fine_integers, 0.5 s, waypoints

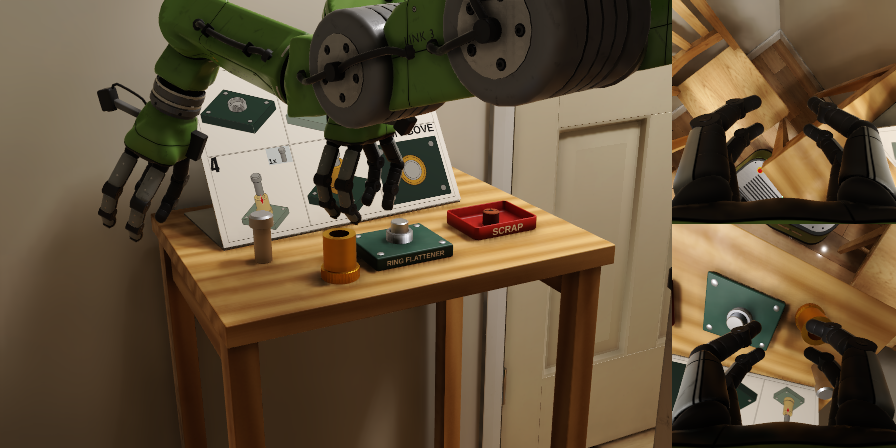R 512 69 90, 0 0 -100, -36 93 0, 49, tips 18 -32 146, 18 32 147, -18 32 146, -18 -32 147. L 553 359 117, 28 32 -91, 75 -66 0, 50, tips 18 33 147, 18 -33 147, -18 -33 147, -18 33 147. Base. Camera -423 559 448, 85 -41 -34, -44 -90 -3
51174,6883,9006,5682,-30887,68,4883,1827,-3236,14639,1842,3247,14664,-1842,3239,14628,-1842,-3230,14662,55324,35853,11689,-26454,-11902,-5852,5023,1839,3302,14662,1842,-3322,14668,-1842,-3262,14675,-1842,3261,14674,0,0,0

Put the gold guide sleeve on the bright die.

50383,9053,9246,19439,-24651,83,4843,1827,-3245,14637,1842,3258,14658,-1842,3249,14622,-1842,-3281,14656,55324,35855,11686,-26456,-11901,-5851,5016,1839,3286,14661,1842,-3356,14667,-1842,-3275,14680,-1842,3274,14680,-2,-11,1
